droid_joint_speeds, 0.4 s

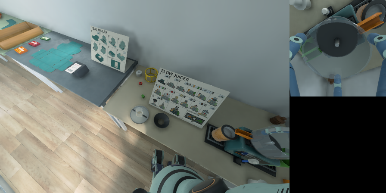R joints 55 8 109 8 58 -74, 238 -340 1019, -2 -1 -100, 96 27 -2, 125, tips 0 -73 147, 61 33 147, -60 34 147. Torso joints 228. Base. Camera 42 228 1461, 52 12 -85, 23 -97 0

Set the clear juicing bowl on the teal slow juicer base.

[0.01, -0.04, 0.00, 0.00, 0.04, 0.00, 0.22, 0.000, 0.000, 0.000, 0.000, 0.000, 0.000, 0.000, 0.000, 0.000, 0.000, 0.000, 0.000, 0.000]
